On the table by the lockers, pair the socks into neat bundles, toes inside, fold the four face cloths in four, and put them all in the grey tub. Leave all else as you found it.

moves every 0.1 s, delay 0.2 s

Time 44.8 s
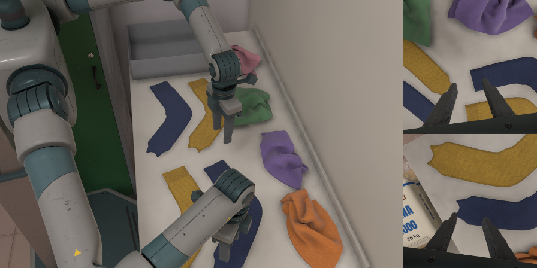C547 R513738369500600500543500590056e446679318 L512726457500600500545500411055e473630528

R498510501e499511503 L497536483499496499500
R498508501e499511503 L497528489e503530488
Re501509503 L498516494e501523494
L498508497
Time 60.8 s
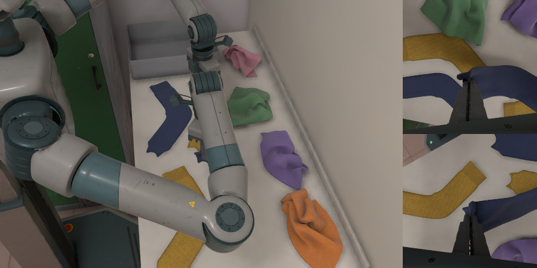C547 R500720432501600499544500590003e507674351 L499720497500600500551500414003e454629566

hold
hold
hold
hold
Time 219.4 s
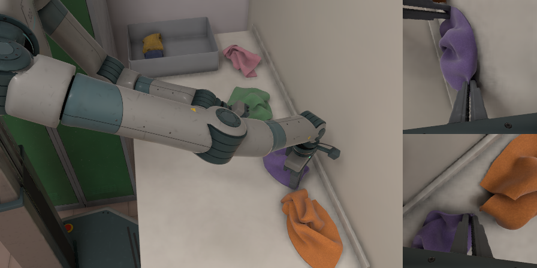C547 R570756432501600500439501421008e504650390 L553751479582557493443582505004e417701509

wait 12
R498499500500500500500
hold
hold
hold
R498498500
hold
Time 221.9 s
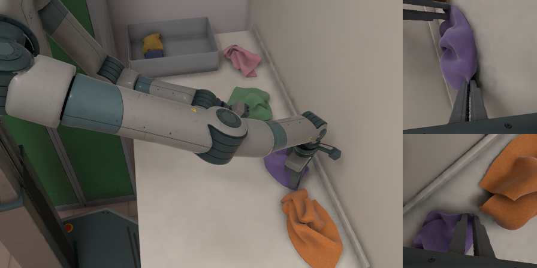C547 R570756431500600501439501421013e504650390 L553751479582557493443582505004e417701509

R498499500500500500494
hold
hold
hold
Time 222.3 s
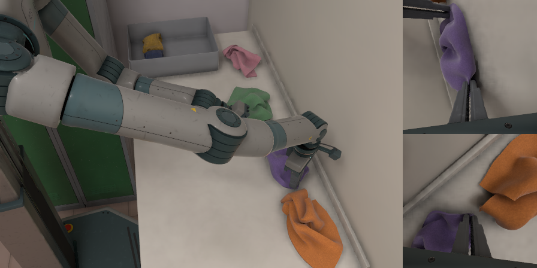C547 R570756431500600501439500421005e504650391 L553751479582557493443582505004e417701509

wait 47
R496494498501501498500 L497493500500499501500
R494488497502502497500 L495486499500498503500
R491477495504505495500 L492477498500497504500
R489468495507507493500 L489470497501496505500
R486463495508509492500 L486467497501496506500
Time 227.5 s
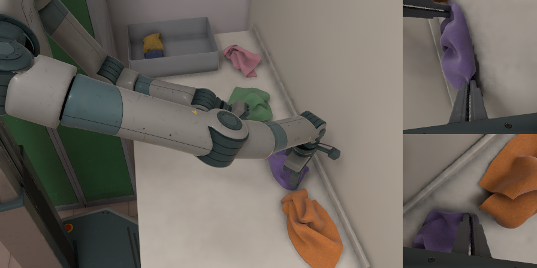C547 R569755431501600501438502422005e505649386 L553749479581558494442581504004e417701509

R483462495509510491500 L485467497500495506500
R481462495510512491500 L484469498500495506500
R479464494510514491500 L483470499500494505500
R477466494510516490500e491487451 L482471499500494505500
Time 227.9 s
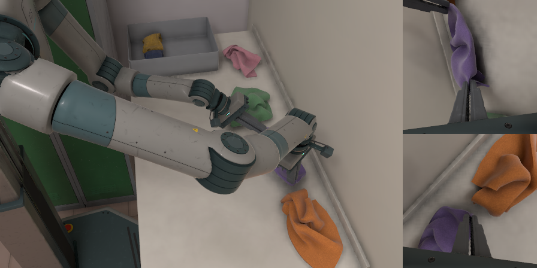C547 R565742429513599509431515429005e505642360 L549738478577564498436577502004e416701508

R475468493509517490500 L482473499500494505500
R475472492508517490500 L482476499499495505500
R476476493508516491500 L483480500499495504500
R480482494507513492500 L486485500500496503500
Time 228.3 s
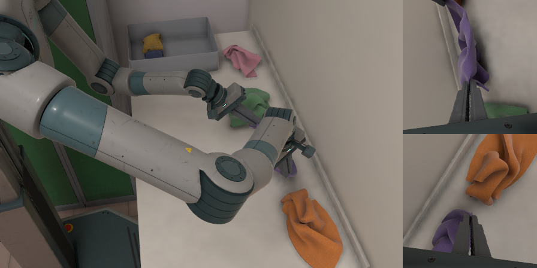C547 R558732427527595516422531445005e501638344 L543729478573568503432573498004e416702506

R485486496505510494500 L489489501500497502500
R490492498503507497500 L493494501500498501500
hold
R497498500
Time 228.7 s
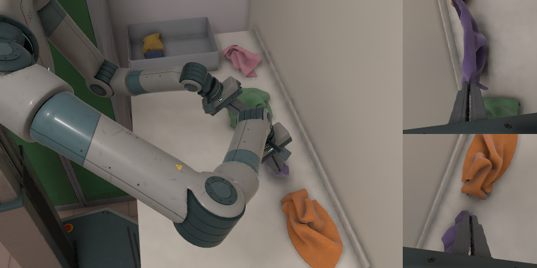C547 R552726425537591517419541458005e497639338 L539725478571570506430571495004e416702504

hold
hold
hold
hold
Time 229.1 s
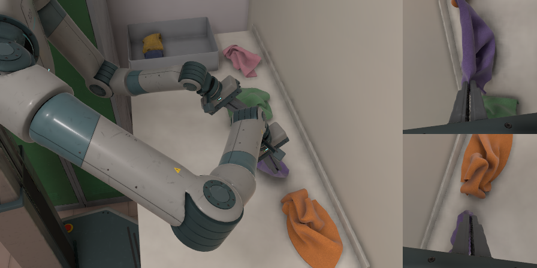C547 R551725425539591517418542462005e497639337 L539724478571571506430571494004e415702504

R499499501
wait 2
R499499501
Re498507501
Re492518499
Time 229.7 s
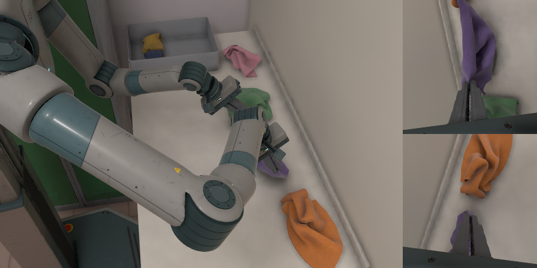C547 R551726425538591517418542462005e497639337 L539724478571571506430571494004e415702504

Re487528499
Re484534500
R499499500500500499500e482537501
Re481538503
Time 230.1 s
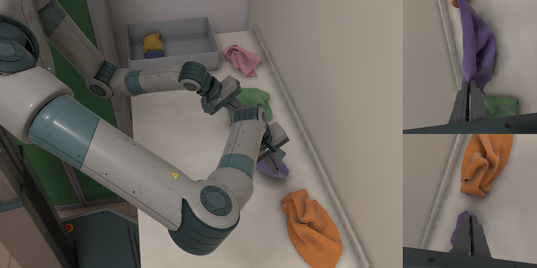C547 R551726425538591517418542462005e495644337 L539724478571571506430571494004e415702504

Re480538505
Re479538508
Re478538511
Re477538513
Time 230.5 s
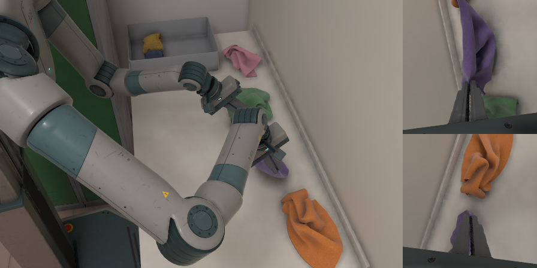C547 R551726425538591517418542461005e489656337 L539724478571571506430571494004e415702504

Re477538516
Re477538519
Re476538521
Re476537525
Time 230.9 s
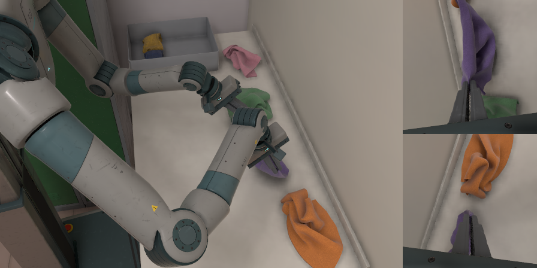C547 R551725425538591518418542461005e479671342 L538724478571571506430571494004e415702504

Re475536528
Re475534531
Re475533534
Re475531537
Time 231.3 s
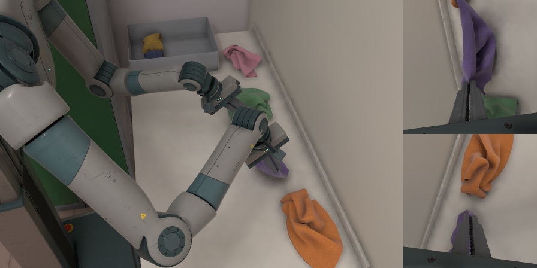C547 R551725425538591518418542461005e473680348 L539724478571571506430571494004e415702504

Re475529540
Re476526543
Re477523545
Re478520547
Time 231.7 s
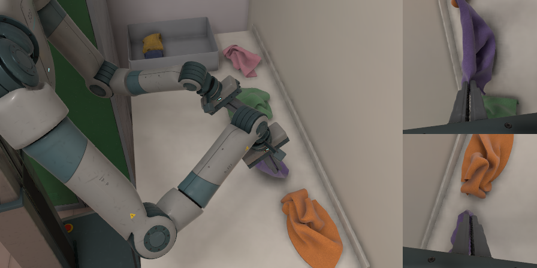C547 R551725425538591518418542461005e465691359 L538724478571571506430571494004e415702504

Re483514539
hold
hold
hold
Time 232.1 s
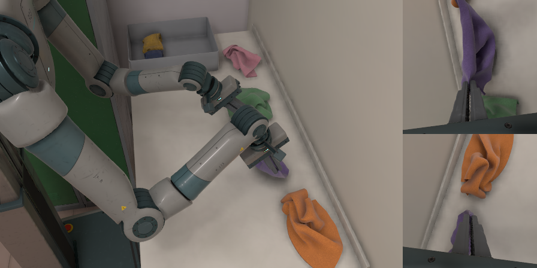C547 R551726425538591518418542462005e458698373 L539724478571571506430571494004e415702504

hold
hold
hold
R497491500501502497500 L496491501500498499500
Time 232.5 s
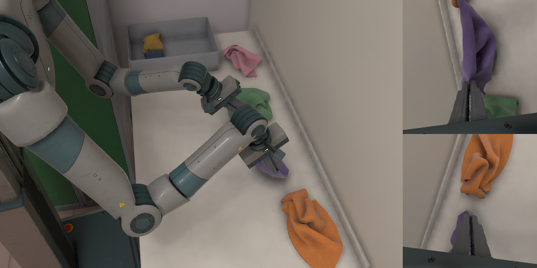C547 R551726425539591517418542462005e457699376 L539724478571571506430571494004e415702504

R496481500503504494500 L493482501500497497500
R493469499505506489500 L489470502500495494500
R490459499506507486500e480510499 L486461502501494492500
R488454499507508484500e477511500 L483456503501493491500
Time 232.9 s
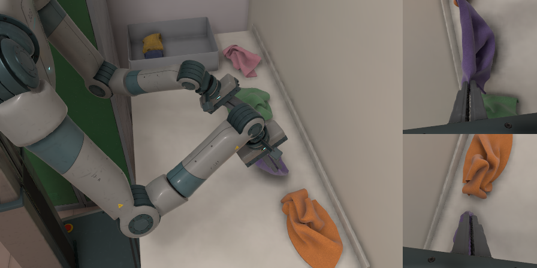C547 R550721425544588518419548466005e454700375 L537720478572569508432573492004e414703503

R486452500507507484500e477510501 L481455504502493491500e490505489
R485453500507506484500e478509499 L480455504502494492500e491504489
R484453500506504484500e480508498 L479455504502494492500
R483454499505503484500e481507497 L478456504502494492500
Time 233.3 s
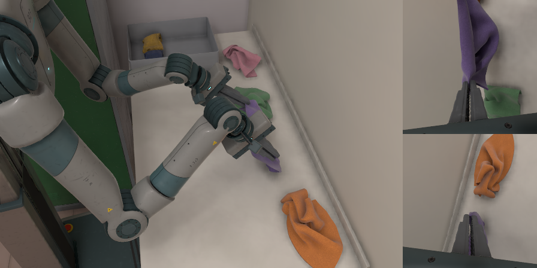C547 R547708425559578520426562475005e448703375 L532707479577562514439579489004e411704501

R482455500505501485500e482506497 L477457504502494493500
R479456501505501486500 L476456505502494493500
R478457501505500486500 L474457505502494493500
R478461502504500488500 L475461504502495494500
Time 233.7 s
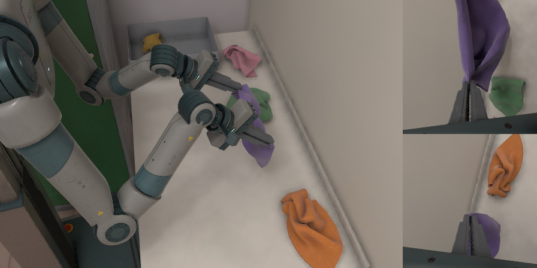C547 R541691425574564522439577482005e440706374 L524691480582554520447584487004e408705497

R479466502503500489500 L476466504501496495500
R482473502502500492500 L481473504501497496500
R486480502502500494500 L485479503501497497500
R492487501501500496500 L491487502
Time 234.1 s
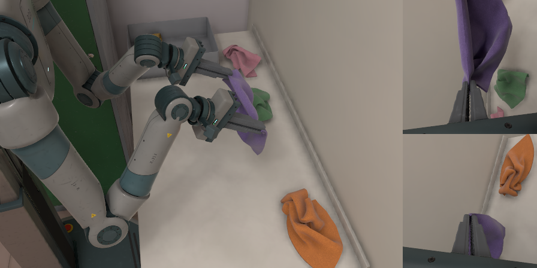C547 R535681425581554524448584484005e436707373 L518681481583549524453587486004e407705495

R496493500 L495493501
hold
L498498501500500499500
hold
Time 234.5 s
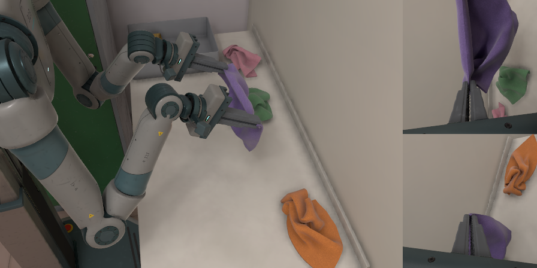C547 R532677426583550525452587485005e434707373 L515677482584548526454588486004e408705494

hold
hold
hold
hold
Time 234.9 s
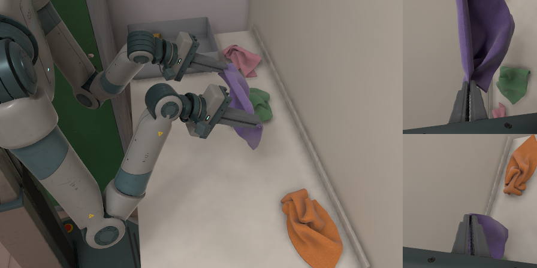C547 R532677426583550525452587485005e434707373 L515677482584547526455588486004e407705494

hold
hold
hold
hold
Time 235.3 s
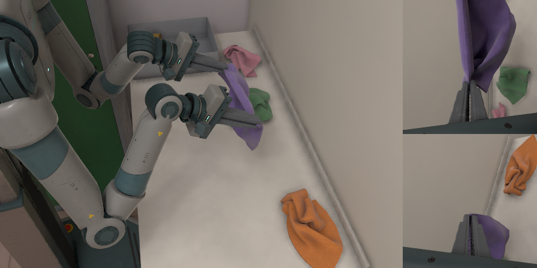C547 R532677426583550525452587485005e434707373 L515677482584547526455588486004e407705494

hold
hold
hold
hold
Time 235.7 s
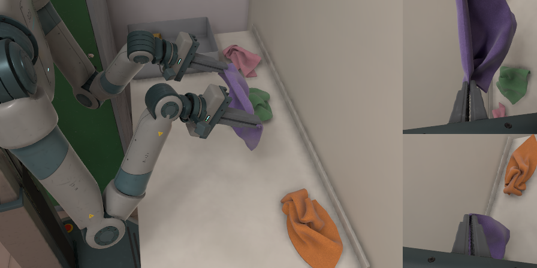C547 R532677426583550525452587485005e434707373 L515677482584547526455588486004e407705494

hold
hold
hold
R500494501 L501503499497500499500
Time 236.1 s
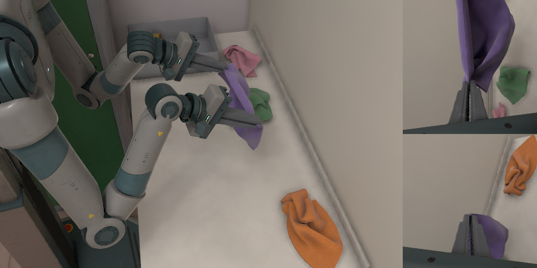C547 R532677426583550525452587485005e434707373 L515677482584547526455588486004e407705494

R503487503500500499500 L504508496493500498500
R506479505e521495514 L508515493487500497500
R508473507 L511520489483500496500
R509471507500500499500 L513522487480500495500
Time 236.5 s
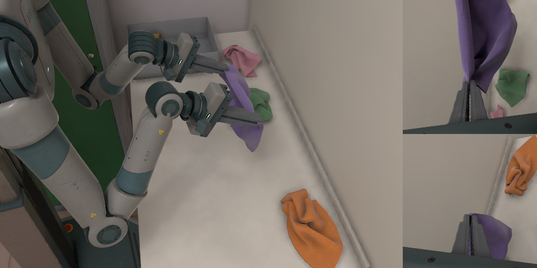C547 R533675426583550525453587485005e436707373 L516678481584548524455588482004e407706494

R509470507500500498500 L512522485478500495500
R508472506 L511521484478500495500
R507473506501500498500 L510519483478501495500
R505476505 L509516482479502495500
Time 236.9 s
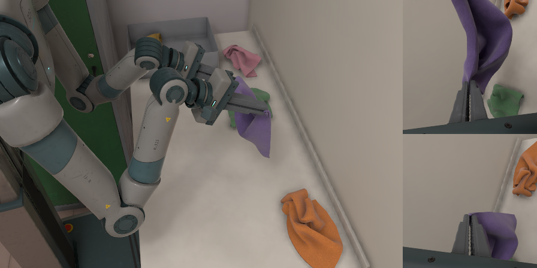C547 R537665428584548525454587485005e448703379 L521687476587549512459582460004e400707491

R504479505 L508514481479502495500
R504481505500500498500 L507513480478502495500
R504482504e514493511 L506512479478502496500
R503483504501500498500e512494510 L506511478478503495500
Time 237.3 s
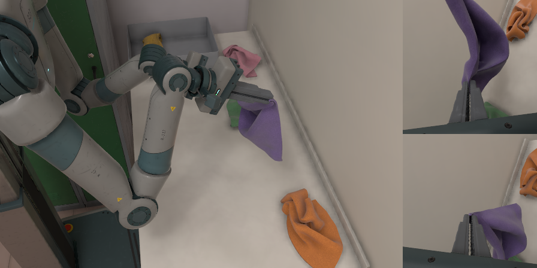C547 R539658429584547526455588486005e453701382 L524692470589546500462574444004e397708489

R503484503e512494509 L506510476479503495500
R502485503 L506510476479503495500
R502485503500500498500 L506509475479503496500
R502487503 L506508474478504496500
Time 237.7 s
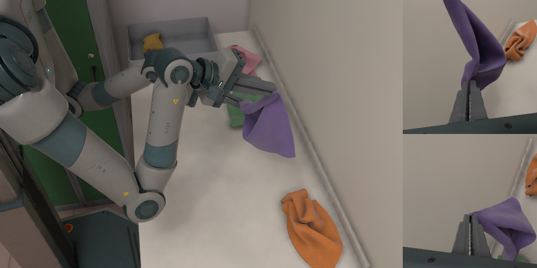C547 R540653430585546526456589487005e458699385 L526696463590541487463559429004e392709487

R502488503500500498500 L505507474478504496500
R501489503501500498500 L505506473478505495500
R500490503 L504505473479505495500
R500492502 L503504474481504495500
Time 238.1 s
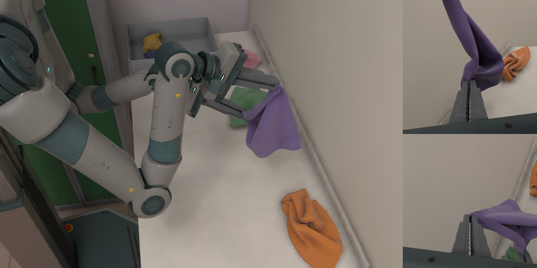C547 R542649431586544526458590487005e462696387 L528699453591531472461539417004e389709486

R500494501500500499500 L502502477483504496500
R499496501500500499500 L501501481486503497500
L501500486489503498500
L500499491
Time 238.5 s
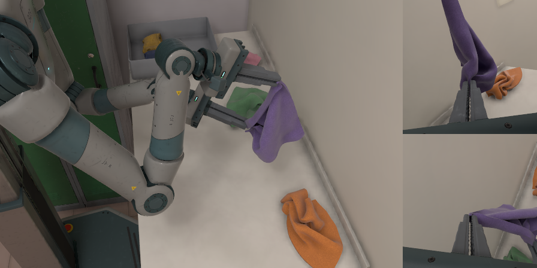C547 R542647432586543526459590487005e463695387 L530700445591522464459525412004e389709487

hold
hold
hold
hold
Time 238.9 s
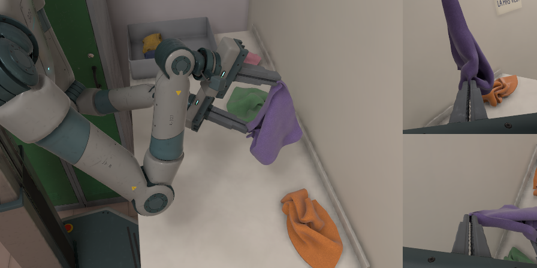C547 R542647432586543526459590487005e463695387 L530700442590518461458519412004e389710488

hold
hold
hold
hold
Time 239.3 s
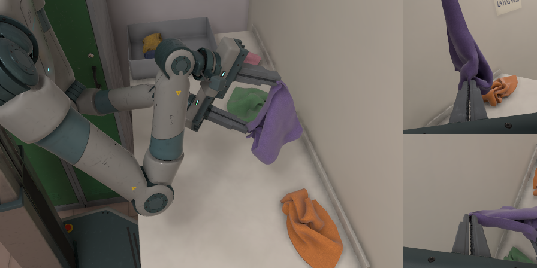C547 R542647432586543526459590487005e463695387 L530700442590518461457519412004e389710489

hold
L498499501499500500500
hold
hold
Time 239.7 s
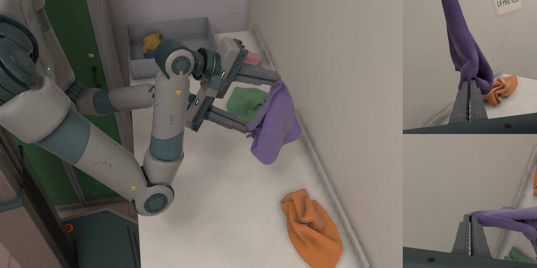C547 R542647432586543526459590487005e463695387 L530700442590518461458519412004e389710489

hold
L499499500
hold
hold
hold
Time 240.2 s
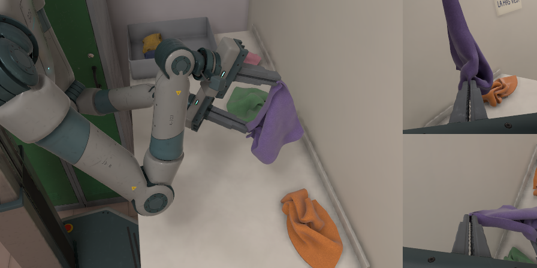C547 R542647432586543526459590487005e463695387 L530700442590518460457519411004e389710489

hold
hold
R499499500 L498497505503500501500
L497496510507499502500
R500500500 L496493517512498503500e502499495
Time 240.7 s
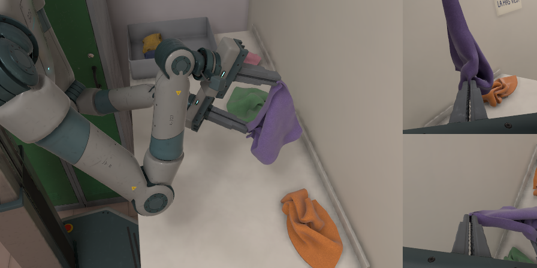C547 R542647432586543526459590487005e463695387 L530700442590518460457519412004e389710489

R501500500 L495491523516497504500
R501501500500500501500 L495489526519496504500
R501501500 L495488528520496505500
R501502500500500501500 L495487528521496505500
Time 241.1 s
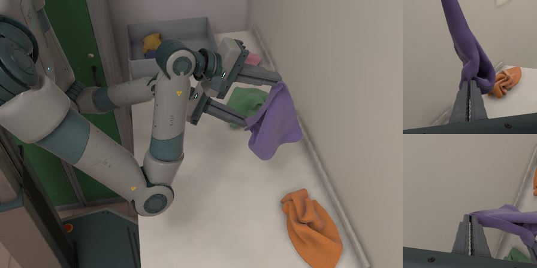C547 R543647431586543526459590487005e463695387 L529698449590527467459532415004e390709488

R501503500499500501500 L496486529521497505500
R501505500499500501500 L496485528521497505500
R501505500499500502500 L497483528521497505500
R501506500 L497483526521497505500
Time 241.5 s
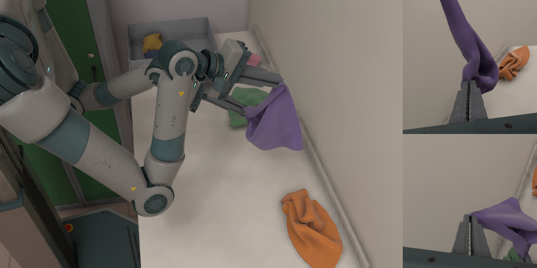C547 R544648431586544526458590487005e464695387 L528694457590537476460548422004e393709488

R501506500 L498482526521497505500
R501507500500500501500 L498482525521498505500
R502507500499500502500 L498481525521498505500e528492509
R502509501 L499481524521499506500e530491510
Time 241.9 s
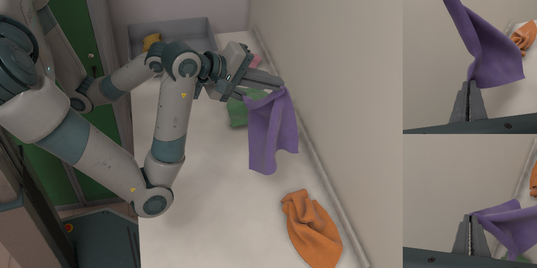C547 R544651431585546526456589486005e463696386 L528689465588546489459563434004e400707491

R502513501499500502500 L500480524521499506500
R501517501499500502500e489506499 L501478524522499505500
R501520500499500502500 L501477523522499505500
R501522501499500502500 L501475522521499505500
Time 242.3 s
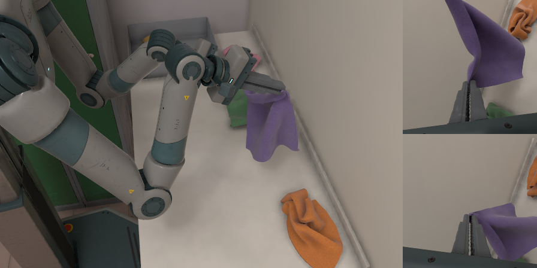C547 R546654431584548526454588486005e462696385 L528683473586552502456575450004e410705494

R502524501499500503500 L501474522521499505500
R502525501 L502475520519500505500
R502522501500500502500 L502477518517500504500
R500519500500500502500 L502482515514500504500
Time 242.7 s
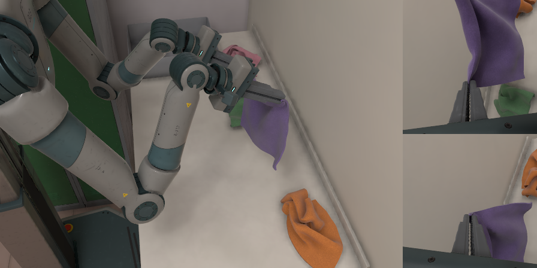C547 R547663431582551525451586485005e457699384 L530674481583554517452583472004e423699500

R500513500 L501486511511500503500
R499508500 L500491507
hold
L499498502502500500500
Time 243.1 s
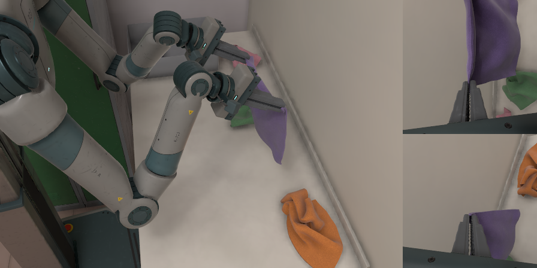C547 R547669431581553525450585485005e454701382 L531670485581554524449584482004e428696502

hold
hold
hold
L498499500
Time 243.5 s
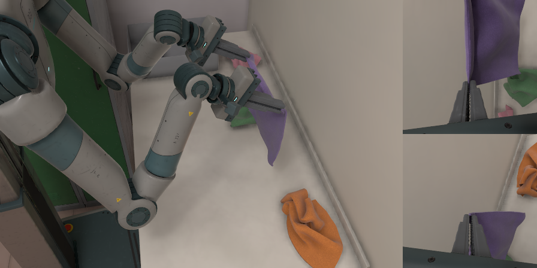C547 R547669431581553525450585485005e453701382 L531669486581553525449585484004e429695503

hold
hold
hold
hold
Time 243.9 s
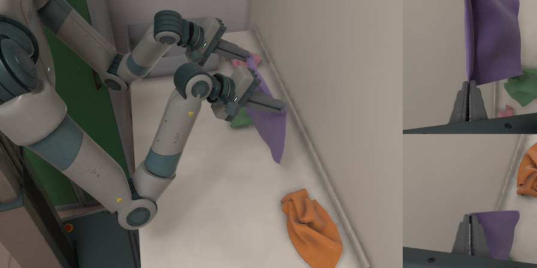C547 R547669431581553525450585485005e453701382 L531669486581553525449585484004e429695503

hold
hold
hold
hold
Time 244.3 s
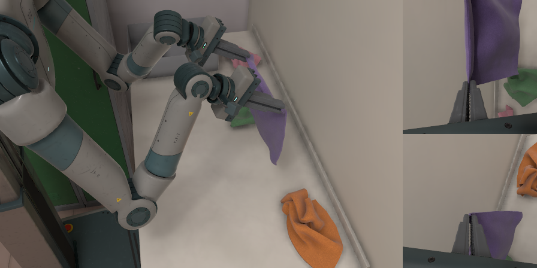C547 R547669431581553525450585485005e453701382 L531669486581553525449585484004e429695503

hold
hold
hold
hold
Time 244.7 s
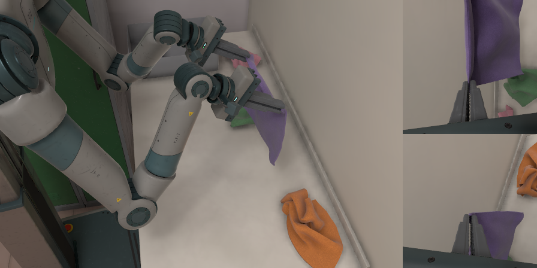C547 R547669431581553525450585485005e453701382 L531669486581553525449585484004e429695503

hold
hold
hold
hold
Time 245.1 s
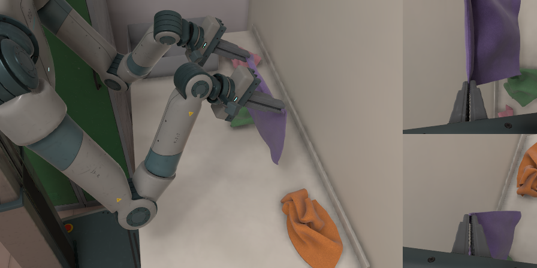C547 R547669431581553525450585485005e453701382 L531669486581553525449585484004e429695503

hold
hold
hold
hold
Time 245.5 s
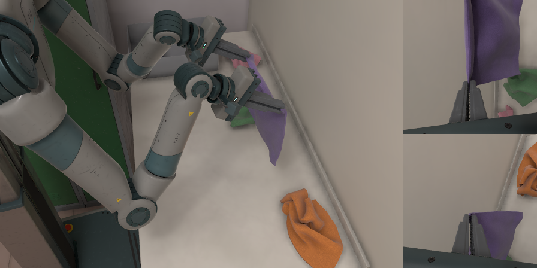C547 R547669431581553525450585485005e453701382 L531669486581553525449585484004e429695503

hold
hold
hold
hold
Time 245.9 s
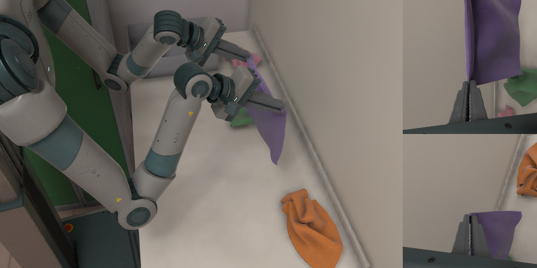C547 R547669431581553525450585485005e453701382 L531669486581553525449585484004e429695503

hold
hold
hold
hold
